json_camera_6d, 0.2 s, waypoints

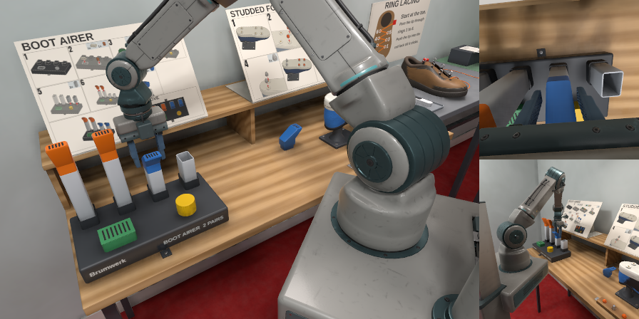R -226 -4 802, 6 83 56, 86 -32 39, 53. Base. Camera 603, -5 -83 -56
{"arm": {"position": [-0.226, -0.004, 0.802], "rotation": [-0.505, -0.458, 0.732, 0.862, -0.322, 0.393], "gripper": 0.053}, "base": [0.000, 0.000, 0.000]}

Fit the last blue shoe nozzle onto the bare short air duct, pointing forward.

{"arm": {"position": [-0.225, -0.033, 0.784], "rotation": [-0.512, -0.455, 0.728, 0.857, -0.327, 0.398], "gripper": 0.056}, "base": [0.000, 0.000, 0.000]}
